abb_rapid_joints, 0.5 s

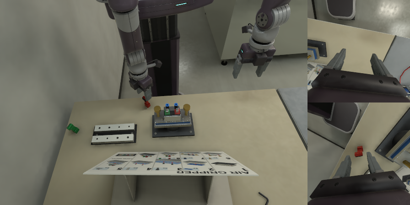R joints -13 47 44 96 -1 -7 68, 327 -126 90, -1 0 -100, 81 59 0, 48. L joints 16 42 19 111 1 8 -23, 386 279 192, 1 0 -100, 12 99 0, 76. Torso joints 942. Base. Camera 837 -75 719, -59 -2 -81, 11 99 -10
T_ROB_R: MoveAbsJ [-13.2,46.6,44.4,96.4,-0.6,-7.2,67.8], vmax, fine, tool0;
T_ROB_R: g_MoveTo 48.4;
T_ROB_L: MoveAbsJ [15.6,42.3,18.5,111.1,1.1,7.6,-23.4], vmax, fine, tool0;
T_ROB_L: g_MoveTo 75.8;
Set_torso [942.1];
Set_base [0.0,0.0,0.0];

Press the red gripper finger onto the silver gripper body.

T_ROB_R: MoveAbsJ [-13.1,47.4,44.8,95.5,-0.7,-7.4,68.4], vmax, fine, tool0;
T_ROB_L: MoveAbsJ [15.6,42.3,18.6,111.1,1.1,7.7,-23.3], vmax, fine, tool0;
Set_base [0.0,-0.1,0.0];
